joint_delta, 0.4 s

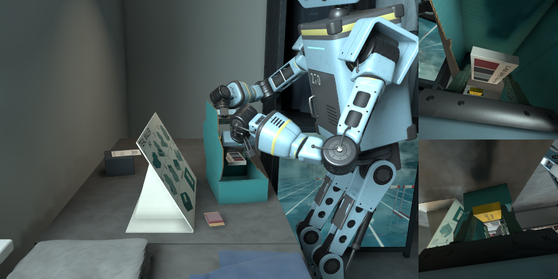R joints 48 43 -46 101 89 -69 121, 431 -144 136, -3 69 -73, -100 -6 -1, 48. L joints 39 27 -34 104 65 -81 136, 429 84 124, 4 -62 -78, 100 7 -1, 64. Torso joints 489. Base. Camera 640 1404 540, -9 -96 -26, -100 9 1

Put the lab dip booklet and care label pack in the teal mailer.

R499501501501501500500492 L498485488484484513495487
